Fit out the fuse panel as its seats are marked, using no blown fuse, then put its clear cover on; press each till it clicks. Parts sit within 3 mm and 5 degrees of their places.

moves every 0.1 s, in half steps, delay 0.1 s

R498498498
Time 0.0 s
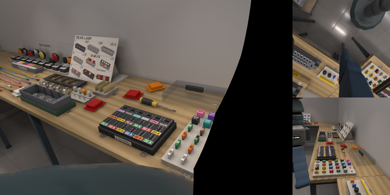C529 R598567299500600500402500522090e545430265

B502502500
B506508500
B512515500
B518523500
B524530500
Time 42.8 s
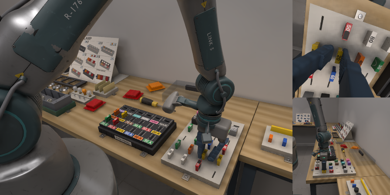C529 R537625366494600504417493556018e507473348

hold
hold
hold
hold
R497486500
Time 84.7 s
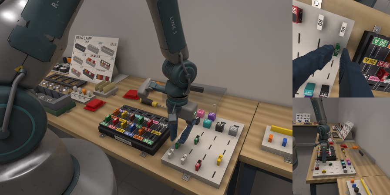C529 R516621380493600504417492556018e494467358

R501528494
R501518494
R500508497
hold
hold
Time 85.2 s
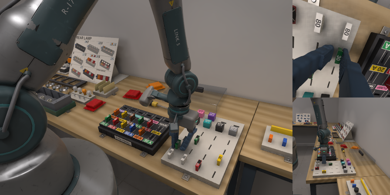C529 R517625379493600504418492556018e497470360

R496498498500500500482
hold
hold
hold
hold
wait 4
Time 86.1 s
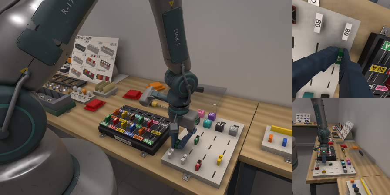C529 R517625379493600504418492556008e497470360

hold
R497496500
R497484500
R496468501
R479462506
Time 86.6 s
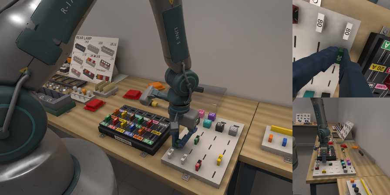C529 R517623379494600504417493556008e495468358

R455464514499500498500
R436466521
R422470526
R425476523
R437484519500500500500
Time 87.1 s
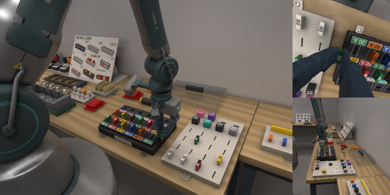C529 R501615385495600503417495556007e482460361

R457494512
R476504508
R490506503500500500500
hold
hold
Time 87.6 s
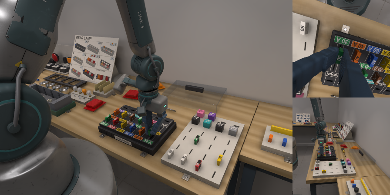C529 R495615387495600502417495556007e478460364

hold
hold
R496502498
R496506498
R499510498
R499514498
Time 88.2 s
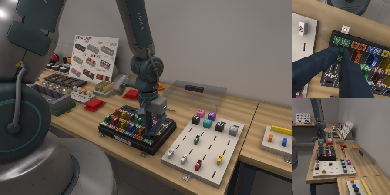C529 R495617387495600502417495556007e479461365

R499518498
R497524500
R497528500
R498530497
hold
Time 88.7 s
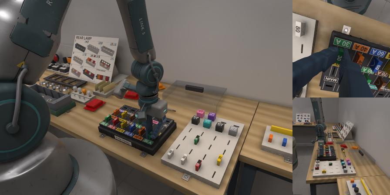C529 R495620387496600502417496556007e481464367

R496528498
R497514500
R497500500
R496498498
hold
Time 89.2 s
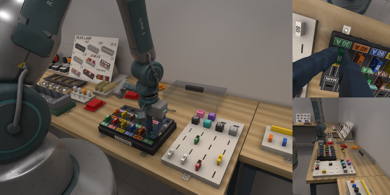C529 R495620387496600502417495556007e481463367

hold
R496498498500500500511
hold
hold
hold
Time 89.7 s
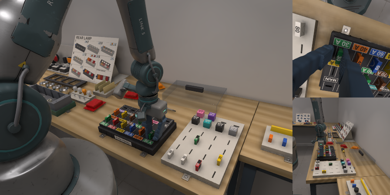C529 R495620387496600502417495556018e481463367

R497486500
R496464501
R497444500501500502500
R502430496
R524436485
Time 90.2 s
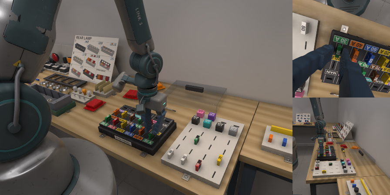C529 R495609387495600503417494556018e475456359

R553460471
R581490455
R603514443
R610526437500500500500
R612532436
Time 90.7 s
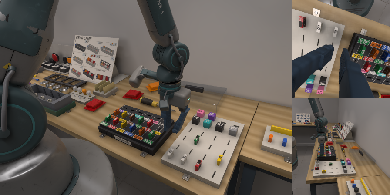C529 R517607375494600504417493556018e486457349

R609532438
R601532441499500498500
R587532449
R570534460
R545536473499500498500
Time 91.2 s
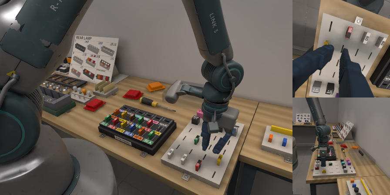C529 R543616361493600504418492556018e504468342

R520538487500500500500
R506536495
R502530496
R502518496
R500506497
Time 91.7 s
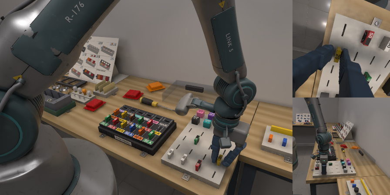C529 R546625359493600504418492556018e511475342

hold
hold
R497498500500500500482
hold
hold
hold
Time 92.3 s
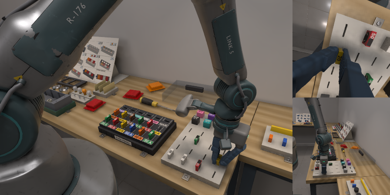C529 R546625359493600504418492556008e511475343

R497494500
R496480501
R491464504
R469464521502500499500
R444472542
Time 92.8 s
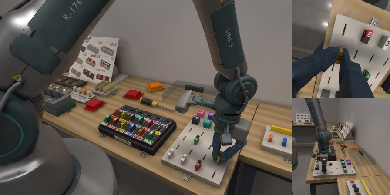C529 R544620361493600504418492556008e507471343

R426478564499500498500
R409480579
R399480586
R397482587
R404484582
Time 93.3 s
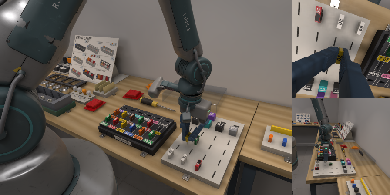C529 R521615382495600502418495556007e492464357

R411486574501500502500
R427490562
R441494549500500500500
R463502530
R479508515
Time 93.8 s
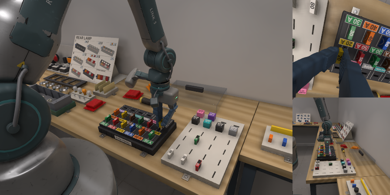C529 R503614397496600502417495556007e480463366

R491508504
hold
R499498498502500499500
hold
hold
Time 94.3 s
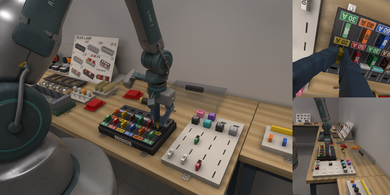C529 R502615398495600503418495556007e480463367

R496500501
R497504502
R498510501
R499514498
R496518498
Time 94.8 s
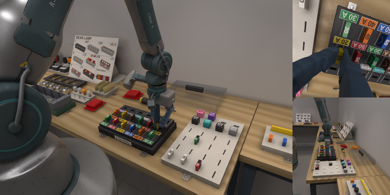C529 R502617398496600502418495556007e481465369

R497524500
R497528500
R497530500
R496530501
R496528501
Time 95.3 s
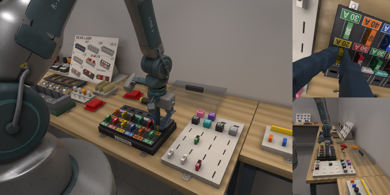C529 R503620398497600502417496556007e482467371

R496514501
R496500501
R496498501
hold
hold
R496496501501500502525
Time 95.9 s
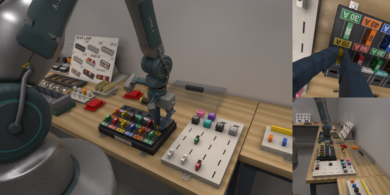C529 R503620398496600502417496556007e482466370

hold
hold
R496498498
hold
hold
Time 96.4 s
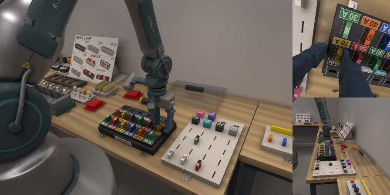C529 R502619399495600503417495556032e482466370

R497492500
R496484501
R496476501
R497470500
R504470499
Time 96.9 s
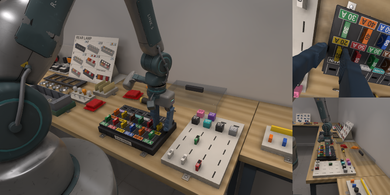C529 R502616399495600503417495556032e480463368

R515476504
R530486507500490500500
R542492509499474498500
R554496511499458498500
R564500513499444498500
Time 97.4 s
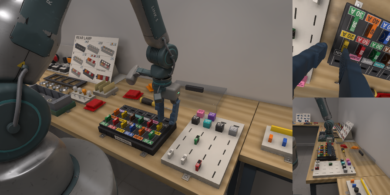C529 R510612401495600502411495545032e483464366

R570504515499436498500
R571506515499434498500
R571506516502434498500
R571506514502434498500
R570506513500434498500
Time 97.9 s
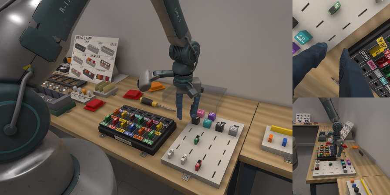C529 R529614405496600499401495486032e493472368

R569506514501434496500
R562506515501432496500
R558504513502434496500
R550506510501440498500
R542506509500450497500
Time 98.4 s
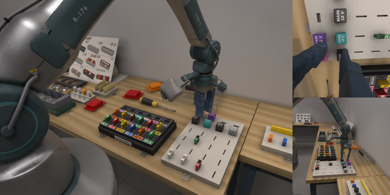C529 R547616409497600498428497431032e501481369

R535506507500466497500
R528508506
R520512503
R507516500
R500518500
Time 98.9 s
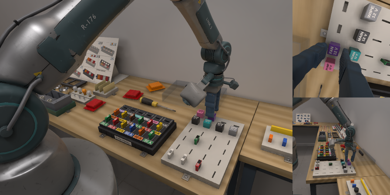C529 R555619411498600498444497417032e504487371

R497520500
R498516501
R498510501
R497504500
hold
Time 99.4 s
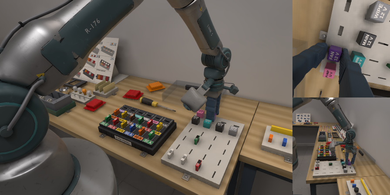C529 R556624411499600498443497418032e506490372

hold
R499498498500500500468
hold
hold
hold
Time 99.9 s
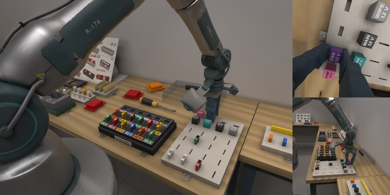C529 R556624411499600498443497418025e506490372

R496494498
R496476498
R493454500
R476436505
R454432511
